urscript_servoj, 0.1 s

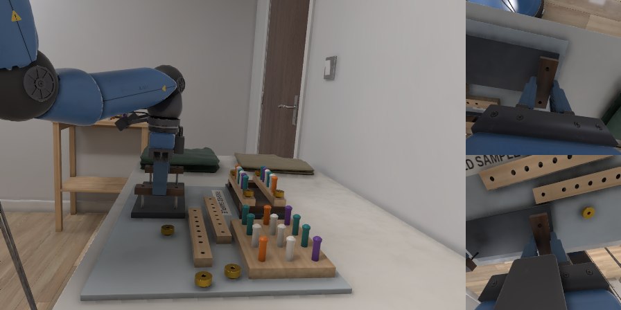R joints -41 12 87 1 -100 58, 402 70 855, -2 1 -100, -28 -96 0, 29. L joints 7 4 97 0 -102 -23, 459 261 854, 0 0 -100, 27 96 0, 29. Torso joints 745. Base. Camera 232 -641 1067, 43 89 -18, 90 -42 7
servoj([-0.7146, 0.2151, 1.5199, 0.0211, -1.7476, 1.0058]) # right
rq_move(177) # right
servoj([0.1193, 0.0716, 1.7012, -0.0016, -1.7741, -0.3963]) # left
rq_move(177) # left
set_torso([0.745])
set_base([0.000, 0.000, 0.0000])

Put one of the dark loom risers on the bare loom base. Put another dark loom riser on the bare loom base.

servoj([-0.7118, 0.2145, 1.5032, 0.0212, -1.7305, 1.0026]) # right
rq_move(255) # right
servoj([0.1194, 0.0719, 1.6831, -0.0015, -1.7559, -0.3965]) # left
rq_move(255) # left
set_base([0.000, 0.000, -0.0001])
